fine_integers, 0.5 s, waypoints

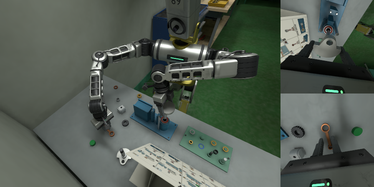R 535 -286 57, 0 0 -100, 93 -36 0, 26. L 386 22 211, 5 26 -96, -98 21 1, 81. Base. Camera 786 74 764, -60 -29 -75, -38 92 -5
53470,-28613,5714,25864,17815,62,2567,38646,2225,21115,-18362,22778,2583,8137,0,0,0

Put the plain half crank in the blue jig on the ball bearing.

53453,-28617,5720,25864,17817,66,2567,38698,2154,17558,-18329,22685,2620,7109,-14,0,-1
